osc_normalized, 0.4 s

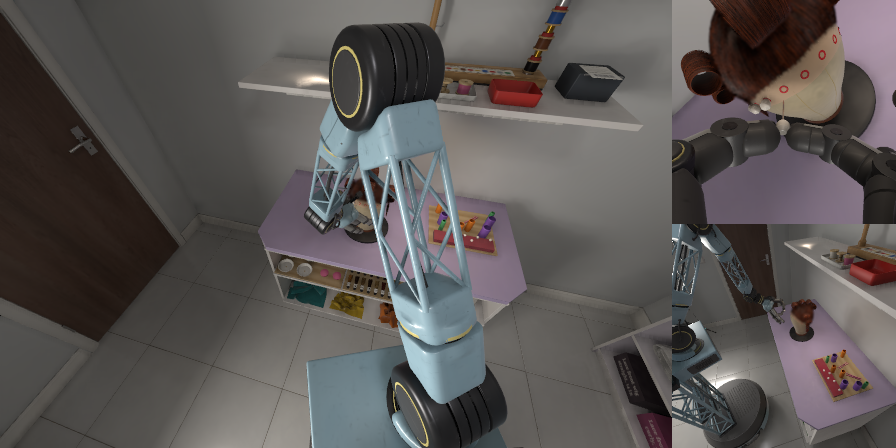R 717 15 238, 66 -49 -57, -75 -44 -49, 4, tips 0 -15 158, 30 95 176, 0 12 160, -30 95 176. Base. Camera 17 191 939, 66 -10 -74, -15 -99 0

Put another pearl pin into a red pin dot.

[0.009, -0.010, -0.006, -0.025, -0.008, -0.009, 1.00, 0.000, 0.000, 0.000, 0.000, 0.000, 0.000, 0.000, 0.000, 0.000, 0.000, 0.000, 0.000, 0.000, 0.000, 0.000]
